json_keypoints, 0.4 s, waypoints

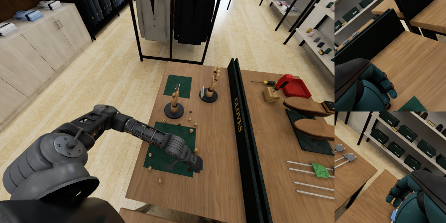R 422 -458 1123, 0 1 -100, 76 -65 0, 56, tips 15 11 124, 24 82 125, 6 82 125, -10 41 66. L 379 75 805, 1 -1 -100, -54 84 -1, 21, tips 15 -29 124, 24 -65 125, 6 -65 126, -10 -40 66. Base. Head 53 56. Camera 203 57 1521, 34 45 -83, 80 -60 0
{"right": {"points": [421.5, -459.3, 1242.9, 393.2, -433.4, 1123.0, 450.5, -482.6, 1122.7], "thumb": [15.3, 11.3, 124.5], "index": [24.2, 81.7, 125.5], "middle": [6.3, 82.0, 125.3], "ring": [-9.9, 40.6, 65.9]}, "left": {"points": [377.7, 76.5, 924.5, 367.8, 92.9, 804.3, 390.1, 58.1, 804.8], "thumb": [15.2, -28.7, 124.2], "index": [23.6, -64.9, 125.2], "middle": [6.2, -65.0, 125.6], "ring": [-9.9, -40.3, 65.9]}, "base": [0.0, 0.0, 0.000], "head": [0.926, 0.979]}

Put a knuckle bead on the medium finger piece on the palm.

{"right": {"points": [421.4, -459.3, 1242.9, 393.1, -433.3, 1123.1, 450.6, -482.6, 1122.7], "thumb": [15.2, 11.4, 124.5], "ring": [-9.9, 40.6, 66.0]}, "left": {"points": [375.5, 77.3, 875.4, 364.9, 92.8, 755.1, 387.4, 57.9, 755.8], "thumb": [15.3, -28.3, 124.3], "index": [23.4, -65.1, 125.1], "middle": [6.2, -64.9, 125.7], "ring": [-9.9, -40.2, 65.9]}}
